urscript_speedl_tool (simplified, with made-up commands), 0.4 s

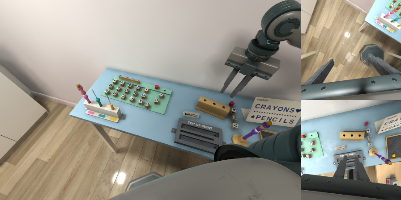R 314 385 333, -1 100 0, 81 1 -59, 28. L -556 252 115, 0 100 0, 94 0 35, 128. Base. Camera 642, 0 80 60, 100 0 0

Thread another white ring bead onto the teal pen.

right: speedl(in_tool([0.143, 0.259, 0.004, 0.00, 0.00, 0.24]), a=5)
right: rq_move(199)
left: speedl(in_tool([0.000, 0.000, 0.000, 0.00, 0.00, 0.00]), a=5)
left: rq_move(0)
set_base([0.000, 0.000, 0.000])
